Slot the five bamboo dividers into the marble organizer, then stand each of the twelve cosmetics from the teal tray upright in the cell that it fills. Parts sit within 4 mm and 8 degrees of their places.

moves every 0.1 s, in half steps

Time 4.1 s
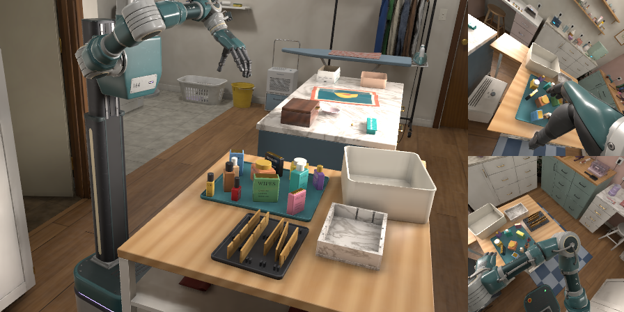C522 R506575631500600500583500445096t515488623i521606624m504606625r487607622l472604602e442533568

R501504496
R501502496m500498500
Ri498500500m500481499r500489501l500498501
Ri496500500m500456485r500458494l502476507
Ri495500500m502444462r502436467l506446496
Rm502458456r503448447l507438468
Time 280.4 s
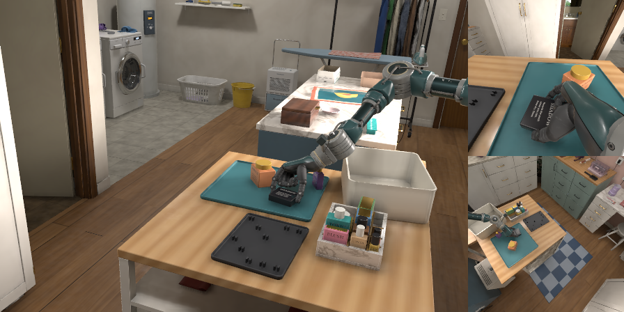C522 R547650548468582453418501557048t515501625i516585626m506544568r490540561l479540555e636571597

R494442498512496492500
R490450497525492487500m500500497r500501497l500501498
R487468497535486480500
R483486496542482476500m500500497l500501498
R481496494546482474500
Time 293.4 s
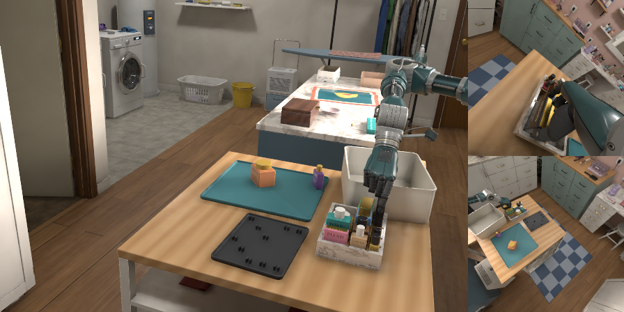C522 R604631504500600500462500407047t515504624i515587625m507545563r490543556l478542551e636568597

R498514496
R500514497
R500516497
R500516497
R498514496
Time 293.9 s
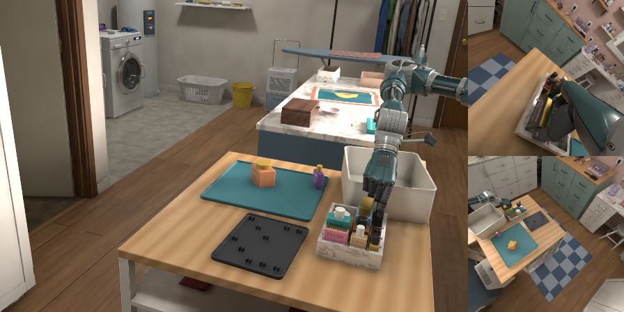C522 R604635504500600501462501407047t515504624i515587625m507545563r490543556l478542551e636569597

R497512497
R498514499
R500514497
R500514497
R498514496
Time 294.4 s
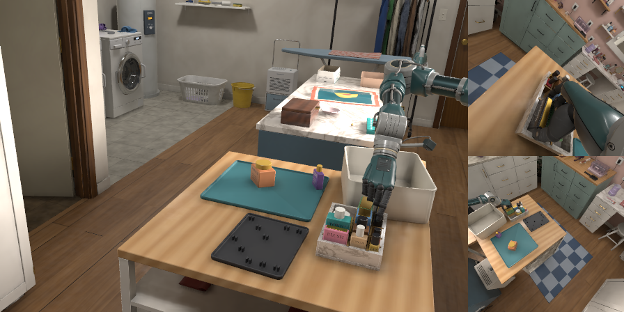C522 R604638504500600501462500407047t515504624i515587625m507545563r490543556l478542551e635569596

R500516497
R500516497
R501502496
hold
R498502496
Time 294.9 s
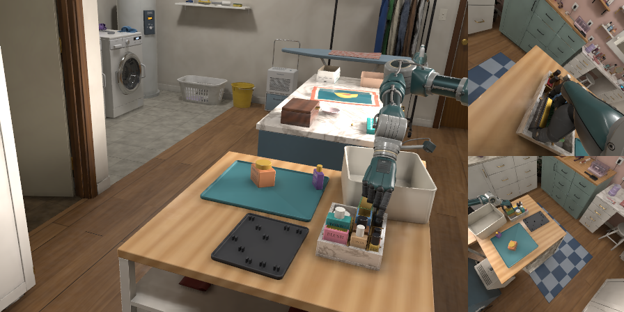C522 R604639504500600500462500407047t515503624i515587625m507545563r490543556l478542551e635569596

Rt500530497i503472497
hold
hold
hold
R498504499t501520499i501481499
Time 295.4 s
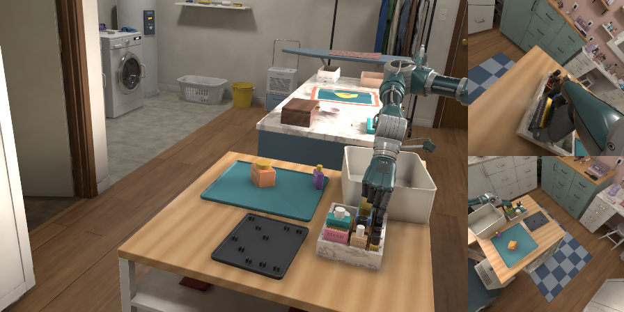C522 R604639504500600500462500407047t513504624i516587625m507545563r490543556l478542551e635569596

Rt500504500i500496500
Rt500499500i500501500
Rt500499500i500501500
Rt500498500i500501500
Rt500498500i500502500
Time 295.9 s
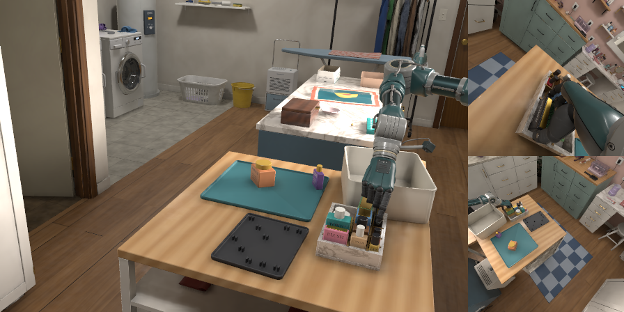C522 R604639504500600500462500407051t513501624i516590625m507545563r490543556l478542551e635569596

Rt501495500i500506500m500499503r500499502l500499501
R500502497m500499506r501497503l501497503
Rt501499500m500500507r500498506l500499504
Rm500500506r500499504l501499503
R498500496m500500505r500500503l501499506
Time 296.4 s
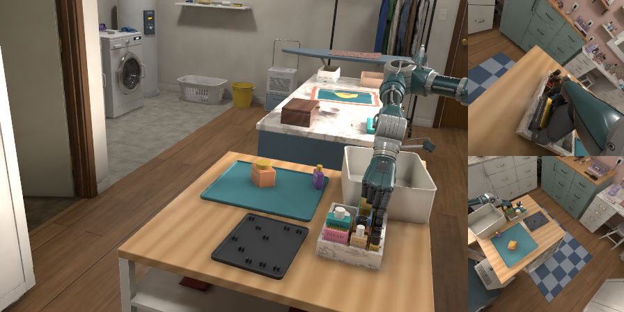C522 R604639504500600501462500407056t514498624i516596625m507544571r490540561l478540555e635569596

R498490496i499500500m500500504r500501504
R500476497
R500454497r500500502
R497440500501502498500t500505500i500495500r500499502
R489442506501506498500t500506500
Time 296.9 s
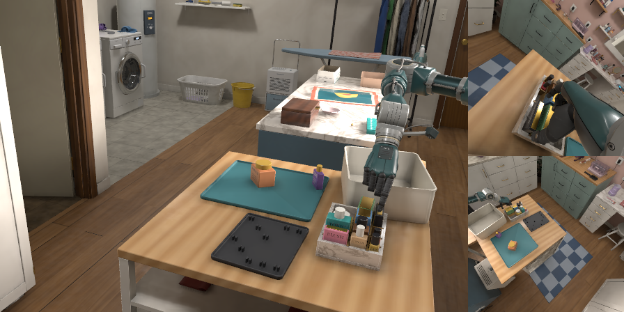C522 R603628505500600501461501408053t515501624i515593625m507544574r490540565l479539559e636568597

R479454519500516500500t500506500i500495500
R459474539500530500500t500502500
R443490557500544500500t501510500i501490500m500500499r500501499l500501499e572486557
R430500569500552500500t500502500i500497500m500500501r500501500l500500501e575490559
R425502575500558500500l500500501e571490553
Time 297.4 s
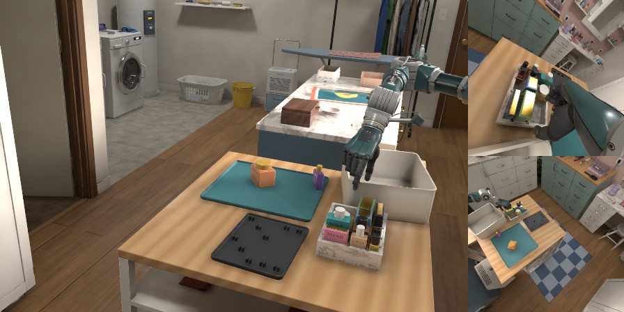C522 R590622518500600500432500426040t515509624i515585625m507544574r490541565l479539559e642567602

R422502578502560501500r500500501l500500501e564484545
R424504580502560501500e558486540
R425502578502558501500e554494538
R424500577500558503500
R424502577502560501500
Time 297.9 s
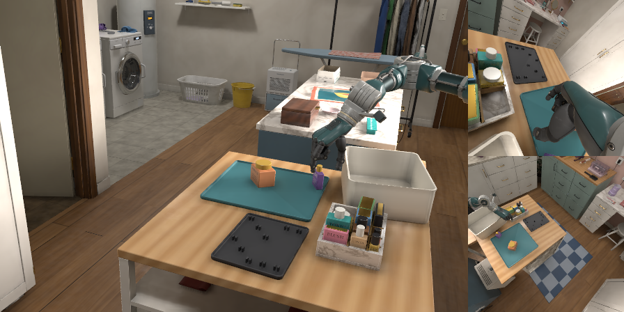C522 R571622539500600500404499471044t515506624i515587625m506544575r490541566l479539560e645567604

R422504578502560501500
R422502578502560501500
R424502580503558503500
R422502578503558503500
R422504578502560501500e502504501
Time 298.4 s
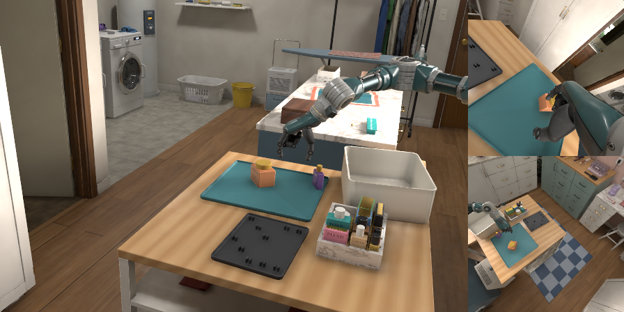C522 R551623561499600500403499524044t515506624i515587625m506544575r490541566l479539560e639567600

R422512578502560501500e492506493
R425526575502558501500e485510487
R433538566503552503500
R444544552503542503500
R464538533504526501500
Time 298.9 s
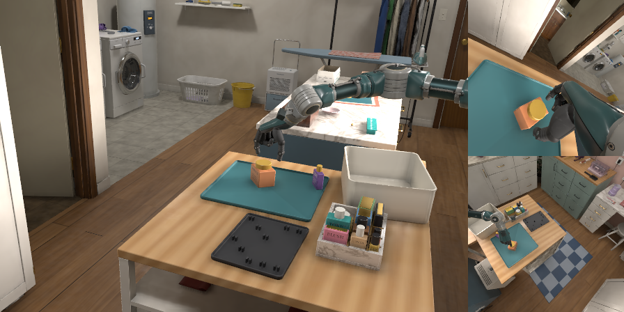C522 R535630577499600501422498563044t515506624i515587625m506544575r490541566l479539560e629571589

R479524516502514501500
R492512503
hold
hold
R497502497
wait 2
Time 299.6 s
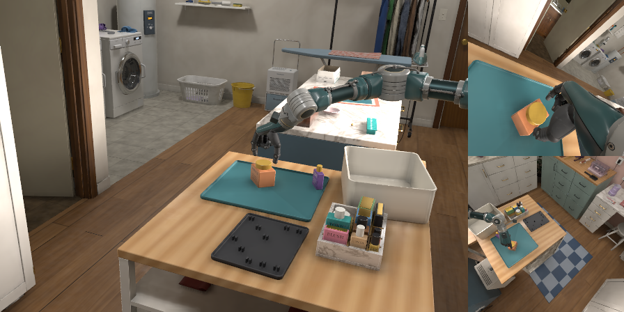C522 R533633580498600502426498567044t515506624i515587625m506544575r490541566l479539560e627572586

R495508496
R492514493
R492522493
R495528493
R498522496
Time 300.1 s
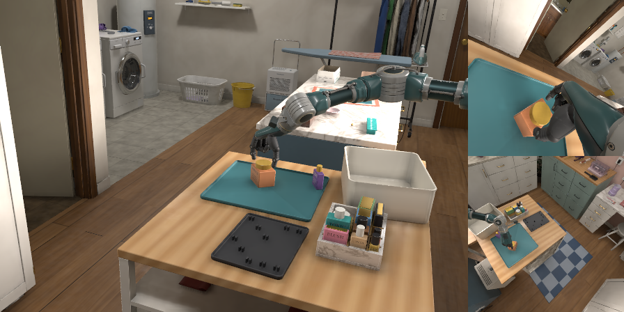C522 R532637579499600502426498567044t515506624i515587625m506544575r490541566l479539560e625573584

R498512499t500502500i500499500
Rt500506500i500495500
hold
R497502497t500505500i500495500
Rt500504500i500495500
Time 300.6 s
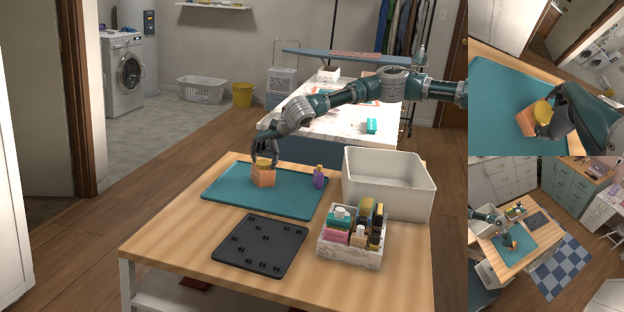C522 R532638579499600502426498567036t515512624i515582625m506544575r490541566l479539560e625573584

Ri500495500
Rt500503500i500495500
Rt500504500i500495500
Rt501502500i501498500
Rt501511499i501489499m500500498r500500498l500500498
Rt502520497i502480496m500500497r500500497l501500497
Rt502524495i503476494
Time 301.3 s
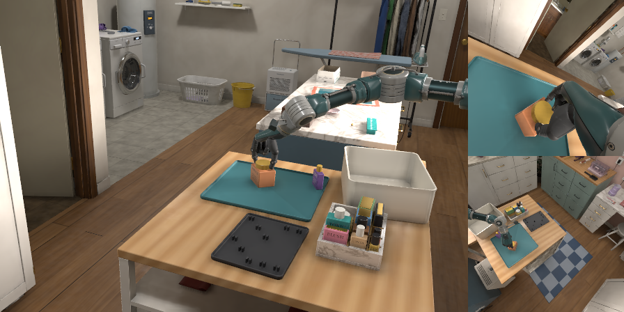C522 R532638579499600502426498567030t515515624i515577625m507544573r490541565l479539558e625573584

Rm500500497r500500497l501501497
R497492497t502526495i503475494m500500497r500500497
R497480497m500500497l500500498
R501458493499494502500m500500497r500500497l500500498
R507438485500486500500
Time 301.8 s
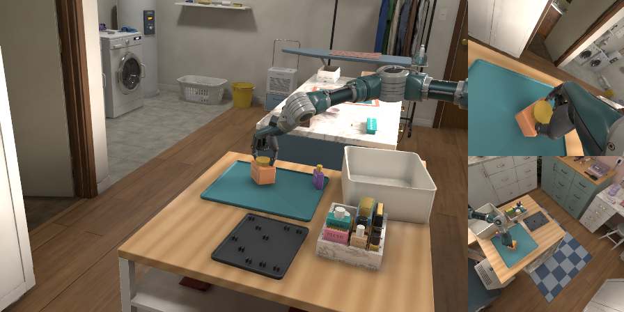C522 R532634578498600501425498566029t515516624i516576625m507544569r490540561l479540555e626572586

R518420473500474500500m500500497r500501497l500501498
R528416458500458500500
R536428446498446499500m500500497r500501498l500501498
R540448442498442499500
R539472439501440498500m500501497r499501498e564492563
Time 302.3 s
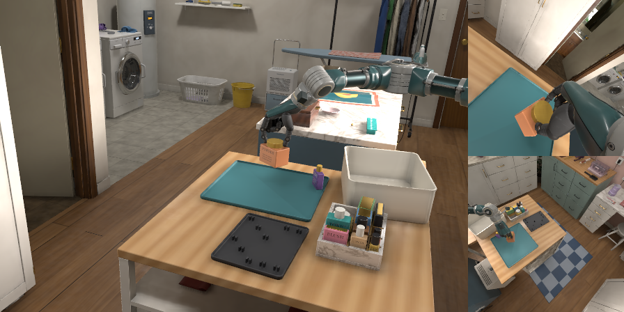C522 R540615568498600500406498534029t515516624i516576625m507544565r490541557l478541552e634569595

R539490439501438498500
R539502439498438499500
R541504440498438499500
R541502440498438499500
R541500440498440499500
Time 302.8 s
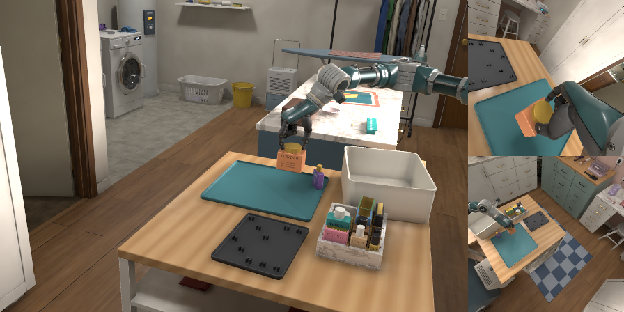C522 R551613553498600500402498479029t515516624i516576625m507545563r490542556l478541551e640568601

R541502440498440499500
R541502440498438499500
R541502440498438499500e536510528
R541502437498438499500e527516523
R541502437500438497500
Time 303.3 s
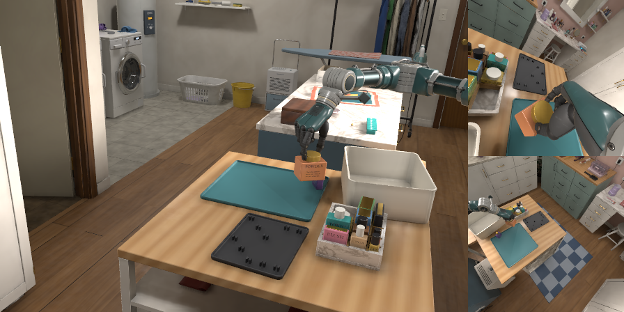C522 R563613538499600499428498431029t515516624i516576625m507545563r490542556l478541551e641570601

R541500440501440498500
R541502440500440500500
R541500440498438499500
R539502439498438499500
R539502439500438500500
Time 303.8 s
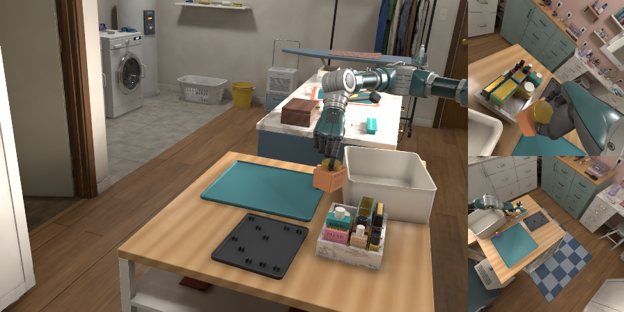C522 R574613523500600498475498403029t515516624i516576625m507545563r490542556l478541551e635571596

R537502445501444498500
R533500452500450497500
R523504464498464499500
R513510479500478500500t503526494i502475494r500501499l500501499
R505510491
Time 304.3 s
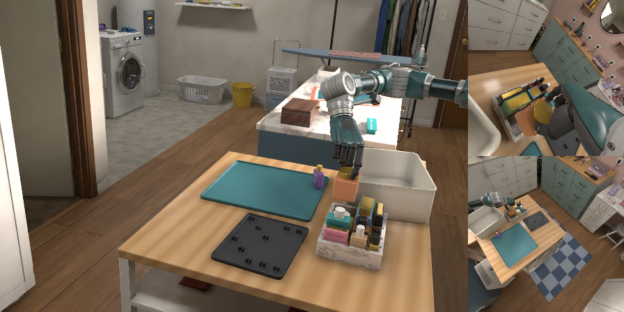C522 R582614513501600498514498401029t515516624i516576625m507545563r490542556l478541551e629571589

hold
R498502496
hold
hold
hold
R500504500499496502500
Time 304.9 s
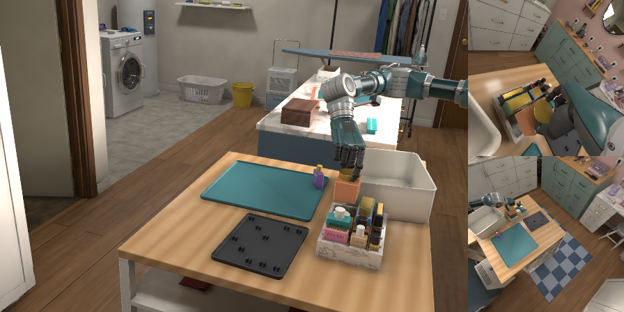C522 R582615512501600499514498401029t516516624i515576625m507545563r490543555l478542551e628571589

R502510501500494503500
R502518501
R500522497
R497534497
R497544497t501525495
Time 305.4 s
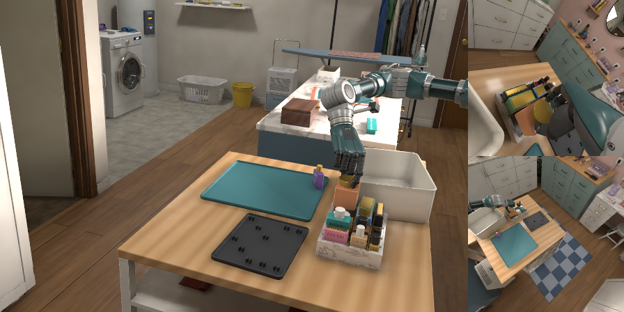C522 R583620513500600499517499401029t516516624i515576625m507545563r490543555l478542551e629572589

R498540499
R500528497
R498514496
hold
hold
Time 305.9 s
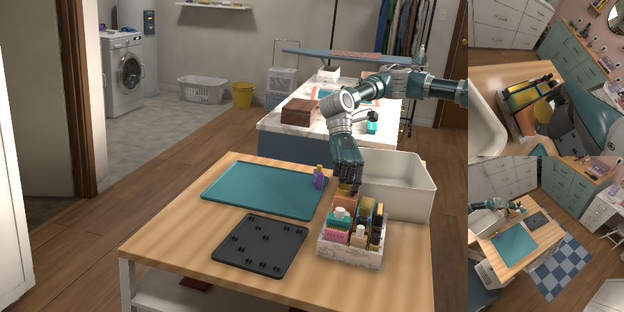C522 R583626513500600499517499401029t516516625i515576625m507545563r490543555l478542551e629572589

hold
R498504499
R498508499
R498512499
R497512497
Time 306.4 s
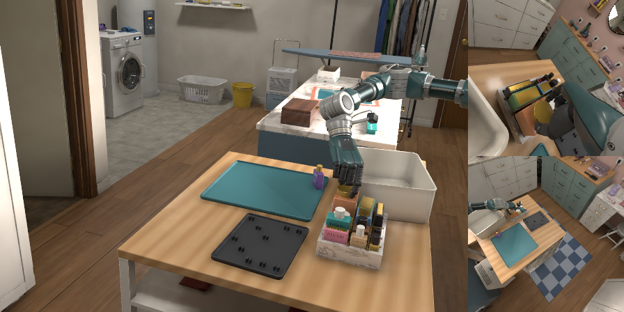C522 R583627513500600499517499401029t516516625i515576625m507545563r490543555l478542551e629572589

R497514497
R497514497t500525494
R498514499
R497512497
R497512497
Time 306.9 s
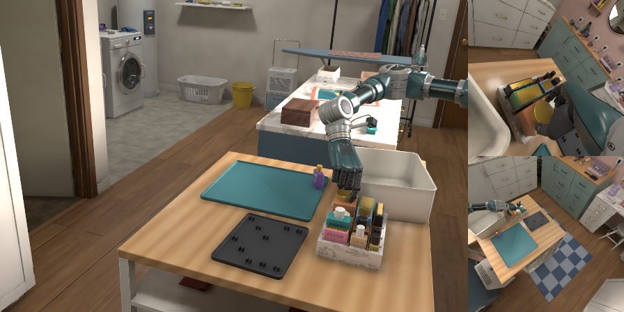C522 R583630513500600499517499401029t514516624i515576625m507545563r490543555l478542551e628572589

R497512497
R498514499
R498514499
R498514499
R497514497
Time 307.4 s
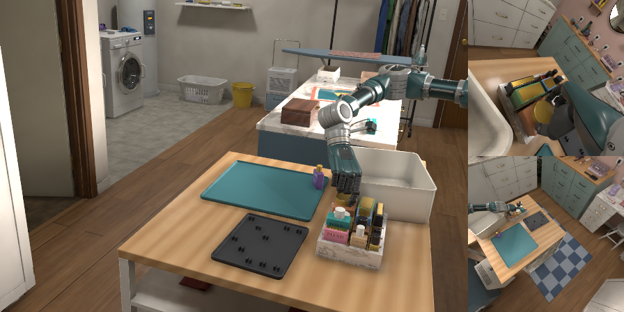C522 R583634513500600499517499401029t514516624i515576625m507545563r490543555l478542551e628572588

R497514497
R497512497
R498512499
R500512497
R498514496
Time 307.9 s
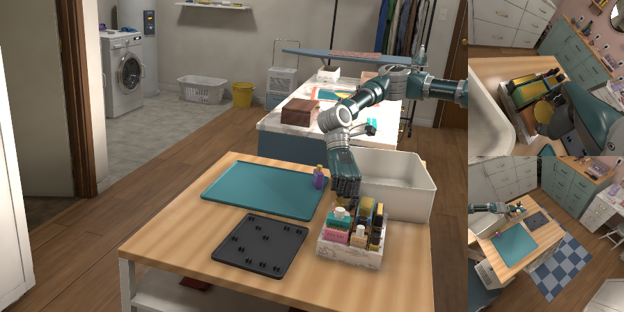C522 R583636513500600498517498401029t514516624i515576625m507545563r490543555l478542551e628572588

R497514497502498501500
R498502496500500500500
R498500496500500500500
R497502497
R498502499
hold
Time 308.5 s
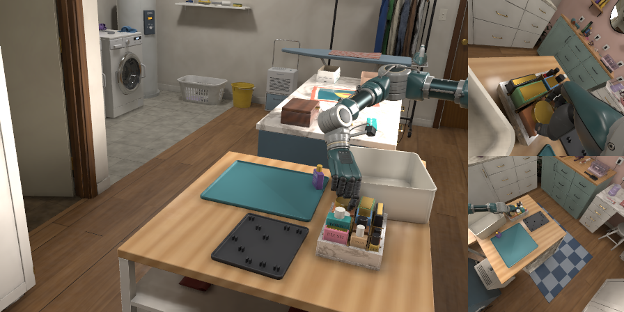C522 R583636513500600498517498401030t514516624i515577626m507545563r490543555l478542551e628572588

hold
Rt501518497i502482497
R497502500t500505500i500495500
Rt500499500i500501500
Rt500498500i500501500
R497504497t500498500i500501500
Rt500498500i500501500
Rt500495500i500505500m500499502r500499502l500499501
Ri501506500m500499506r500499504l500499503
Rt501497500i501504500m500498507r500498507l501498506
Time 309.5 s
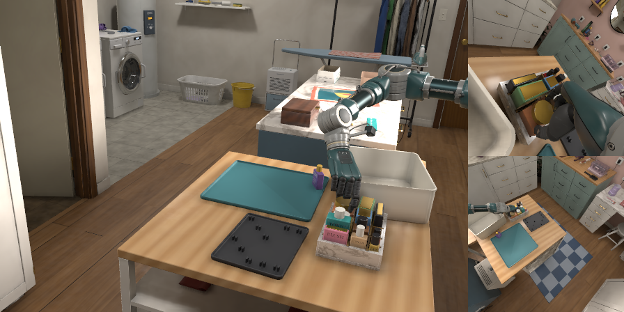C522 R583636513500600498517498401039t514510624i515584626m507544566r490542558l478541553e628572588

Ri500501500m500499507l501499504
R497498497t501500500m500500506
R497488497r500500502l501499503
R498476499t500504500i500498500m500501503r500500504l501499504
R499460502t500509500i500492500
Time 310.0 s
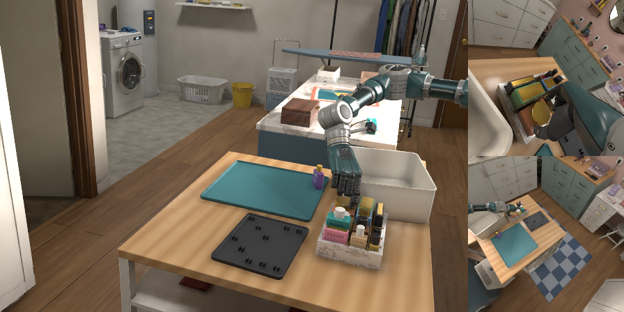C522 R583633513499600498517498401037t515511624i515583626m507544574r490540565l479539559e628572588

R497452513501502498500t500512500i500489500
R493464539500506500500t500511500i500489500
R492484567500510500500t500504499i500495499m500500499r500500499
R490496597500514500500t501511498i502488497m500500497r500500497l500500498
R488500616498516499500t500501500i500499500m500499500r500499500l500500499
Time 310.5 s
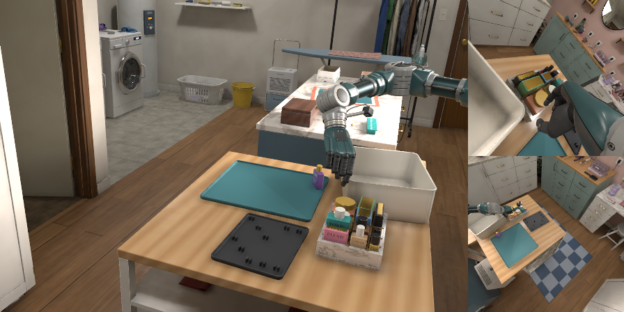C522 R581626530499600498509498400015t516526623i516567624m507544573r490541565l479539559e635571596

R488500624498516499500t500504499i500494499m500499500r500499500e591498578
R488502624500516497500t500510498i501488498m500500498r500500498l500501498e585504567
R488502624500518497500t499498501i499502501m500500501r500500501l500500501
R488504621500518500500
R489516611500516500500i499510502r500500502
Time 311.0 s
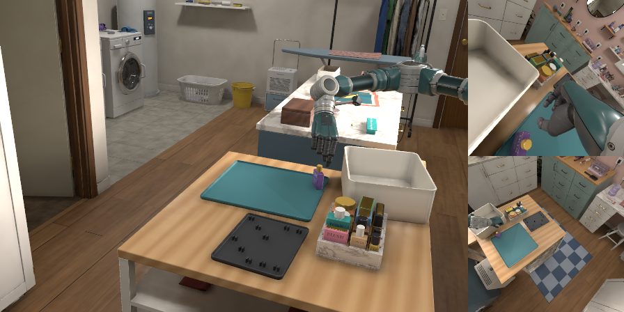C522 R578626563500600496493496400015t515525624i515568626m507543574r490540566l478539559e648571607

R491526593500512500500
R492528562500508500500
R497524531501504498500
R498514509
hold
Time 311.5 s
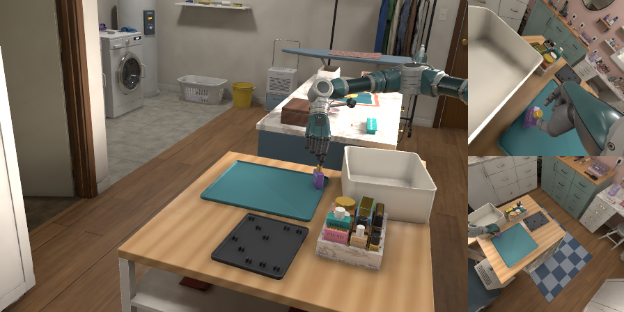C522 R577631574500600496488496401018t514524625i515570626m507543574r490540566l478539559e651572609

hold
R498502499
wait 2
R498508496
R498516496
R498526496
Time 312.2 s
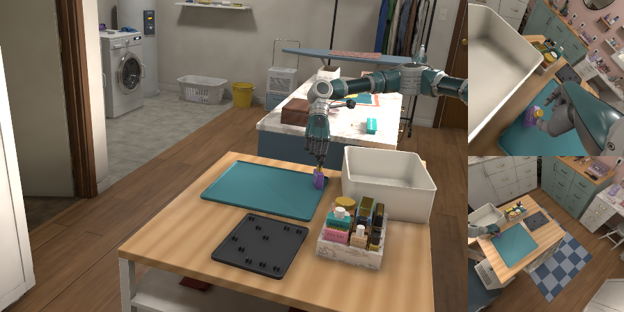C522 R576633574500600496488496401018t514524625i515570626m507543574r490540566l478539559e651572609

R498530496
R498526496
R500516497t501505500i500496500
Rt501507500i500494500
Ri500494500
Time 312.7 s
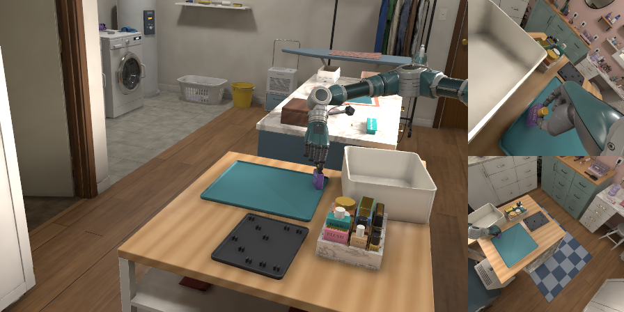C522 R576638574500600496488496401013t515527625i515567626m507543574r490540566l478539559e650573609

R498502499t500506500i500494500
Rt500505500i501494500
Rt500505500i501493500
Rt500502499i500497499
Rt500509497i501491497m500500499r500500499l500500499
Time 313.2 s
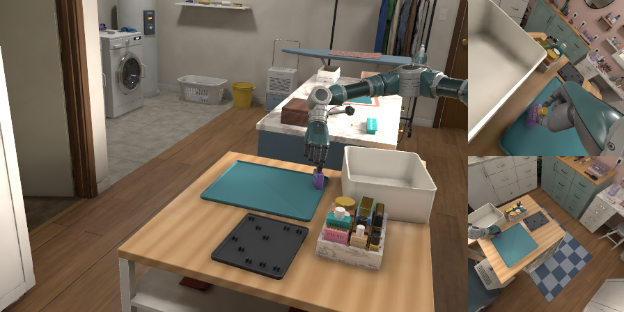C522 R576638574500600496488496401005t515532625i516561626m507543574r490540566l478539559e650573609

Rt501516494i502485494m500500497r500500497l501500497
Rt502520493i503481493
R500500497t502518494m500500497r500500497
R500490497t502519494m500500497r500500497l501501497
R500478497m500500497
